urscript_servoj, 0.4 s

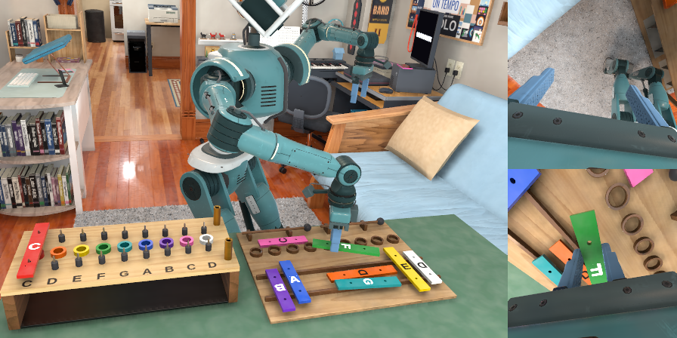R joints 89 53 -108 94 -92 70 20, 478 -289 72, 1 1 -100, -37 93 0, 29. L joints 29 113 -16 128 115 -89 29, 283 387 294, 0 0 -100, 0 -100 0, 110. Torso joints 393. Base. Camera 755 -1245 704, -44 80 -41, 86 51 6
servoj([1.5540, 0.9248, -1.8908, 1.6493, -1.6082, 1.2272, 0.3522]) # right
rq_move(187) # right
servoj([0.5056, 1.9645, -0.2731, 2.2351, 2.0015, -1.5590, 0.5092]) # left
rq_move(0) # left
set_torso([0.393])
set_base([0.000, 0.000, 0.0000])

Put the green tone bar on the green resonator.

servoj([1.5957, 1.0527, -1.8770, 1.7574, -1.6108, 1.2827, 0.6321]) # right
rq_move(206) # right
